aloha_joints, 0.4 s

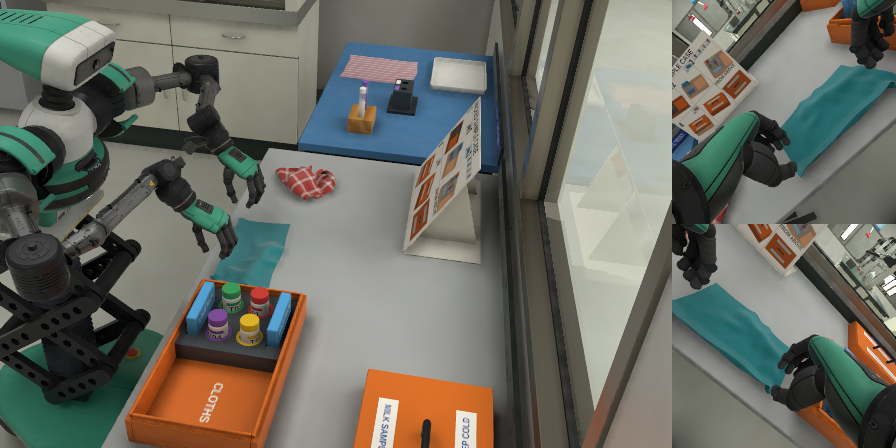R joints 91 53 -78 131 52 -82 68, 465 -93 78, 0 0 -100, 98 17 0, 27, tips 15 26 124, 21 68 125, 4 67 125, -13 68 122, -28 70 109. L joints 98 59 -85 133 55 -76 67, 465 114 82, 1 0 -100, -98 18 -1, 27, tips 15 -26 124, 21 -68 126, 4 -68 125, -12 -68 122, -28 -70 110. Torso joints 180. Base. Camera 948 -1320 1014, -14 82 -55, 98 19 4
[1.715, 1.026, -1.489, 2.323, 0.968, -1.333, 1.177, 0.28, 0.015, -0.026, 0.124, 0.021, -0.068, 0.126, 0.004, -0.068, 0.125, -0.012, -0.068, 0.122, -0.028, -0.070, 0.110, 1.582, 0.926, -1.366, 2.294, 0.915, -1.432, 1.184, 0.28, 0.015, 0.026, 0.124, 0.021, 0.068, 0.125, 0.004, 0.067, 0.125, -0.013, 0.068, 0.122, -0.028, 0.070, 0.109, 0.180, 0.000, 0.000, 0.000]

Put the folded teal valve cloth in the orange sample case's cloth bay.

[1.729, 1.006, -1.507, 2.236, 1.045, -1.198, 0.971, 0.40, 0.015, -0.021, 0.124, 0.021, -0.073, 0.126, 0.004, -0.073, 0.125, -0.012, -0.073, 0.122, -0.028, -0.075, 0.110, 1.603, 0.927, -1.390, 2.269, 0.961, -1.323, 1.032, 0.40, 0.015, 0.020, 0.124, 0.021, 0.074, 0.125, 0.004, 0.073, 0.125, -0.013, 0.074, 0.122, -0.028, 0.076, 0.109, 0.180, 0.000, 0.000, 0.000]
